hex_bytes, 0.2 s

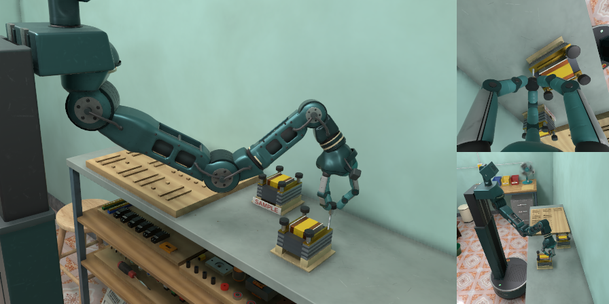R 291 514 997, 3 100 0, -96 3 28, 18, tips 0 -19 151, 15 9 152, -14 8 152. Base. Camera 665, 2 36 93, 100 -5 0

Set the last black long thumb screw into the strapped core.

7FD803812801809947F93800800800800800800800800800800800800
